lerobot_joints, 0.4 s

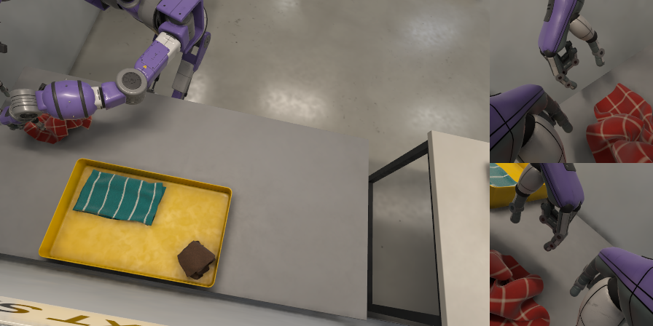R joints 127 50 -83 89 85 -62 11, 633 -193 915, 0 0 -100, 87 49 0, 34, tips 15 13 125, 15 80 126, 6 43 74, -10 40 65. L joints 123 9 -73 52 95 -69 -28, 655 -59 914, 0 0 -100, -37 93 0, 40, tips 15 -8 125, 15 -81 126, 6 -44 74, -10 -40 66. Torso joints 289. Base. Camera 768 728 1882, -37 -8 -93, -48 87 12
{"right_j1.pos": 127.3, "right_j2.pos": 50.4, "right_j3.pos": -83.5, "right_j4.pos": 89.2, "right_j5.pos": 85.2, "right_j6.pos": -61.9, "right_j7.pos": 10.6, "right_grip.pos": 36, "right_thumb_x.pos": 15.1, "right_thumb_y.pos": 12.6, "right_thumb_z.pos": 124.7, "right_index_x.pos": 14.9, "right_index_y.pos": 80.1, "right_index_z.pos": 125.5, "right_middle_x.pos": 6.2, "right_middle_y.pos": 43.4, "right_middle_z.pos": 74.3, "right_ring_x.pos": -10.0, "right_ring_y.pos": 40.2, "right_ring_z.pos": 65.1, "left_j1.pos": 123.1, "left_j2.pos": 8.7, "left_j3.pos": -72.6, "left_j4.pos": 52.2, "left_j5.pos": 94.8, "left_j6.pos": -69.1, "left_j7.pos": -28.0, "left_grip.pos": 42, "left_thumb_x.pos": 15.2, "left_thumb_y.pos": -7.5, "left_thumb_z.pos": 124.7, "left_index_x.pos": 15.2, "left_index_y.pos": -81.3, "left_index_z.pos": 125.6, "left_middle_x.pos": 6.1, "left_middle_y.pos": -43.8, "left_middle_z.pos": 73.8, "left_ring_x.pos": -9.9, "left_ring_y.pos": -40.2, "left_ring_z.pos": 65.7, "t1.pos": 289.1, "forward.pos": 0.0, "left.pos": 0.0, "turn_left.pos": 0.0}

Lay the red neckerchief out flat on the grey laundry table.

{"right_j1.pos": 126.6, "right_j2.pos": 51.0, "right_j3.pos": -85.6, "right_j4.pos": 90.1, "right_j5.pos": 84.1, "right_j6.pos": -59.1, "right_j7.pos": 11.5, "right_grip.pos": 38, "right_thumb_x.pos": 15.2, "right_thumb_y.pos": 11.0, "right_thumb_z.pos": 124.7, "right_index_x.pos": 15.0, "right_index_y.pos": 82.6, "right_index_z.pos": 125.6, "right_middle_x.pos": 6.2, "right_middle_y.pos": 43.5, "right_middle_z.pos": 74.9, "right_ring_x.pos": -10.0, "right_ring_y.pos": 40.2, "right_ring_z.pos": 65.3, "left_j1.pos": 121.4, "left_j2.pos": 8.7, "left_j3.pos": -72.9, "left_j4.pos": 52.6, "left_j5.pos": 94.0, "left_j6.pos": -67.7, "left_j7.pos": -28.3, "left_grip.pos": 30, "left_thumb_x.pos": 15.2, "left_thumb_y.pos": -13.9, "left_thumb_z.pos": 124.7, "left_index_x.pos": 15.2, "left_index_y.pos": -77.7, "left_index_z.pos": 125.1, "left_middle_x.pos": 6.0, "left_middle_y.pos": -43.4, "left_middle_z.pos": 72.9, "left_ring_x.pos": -9.9, "left_ring_y.pos": -40.5, "left_ring_z.pos": 65.3, "t1.pos": 289.1, "forward.pos": 0.0, "left.pos": 0.1, "turn_left.pos": 0.0}
